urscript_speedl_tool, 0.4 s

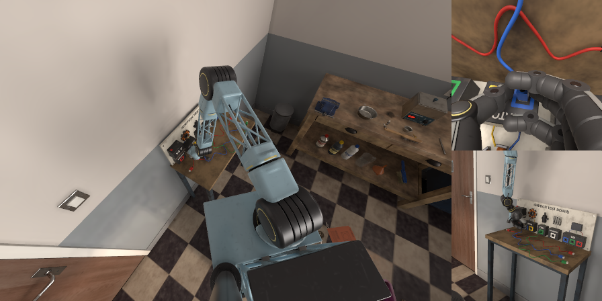R -241 1078 652, -39 82 42, -58 14 -80, 21, tips 0 -32 176, 30 -16 151, 0 13 178, -30 -19 146. Base. Head -13 58. Camera 1139, 0 85 52, 100 0 0

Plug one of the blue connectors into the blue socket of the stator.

speedl(in_tool([0.015, -0.016, -0.006, -0.30, 0.00, 0.01]), a=5)
rq_move(220)
set_thumb([0.000, 0.000, 0.000])
set_index([0.000, 0.000, 0.000])
set_middle([0.000, 0.000, 0.000])
set_ring([0.000, 0.000, 0.000])
set_base([0.000, 0.000, 0.000])
set_head([0.00, 0.00])
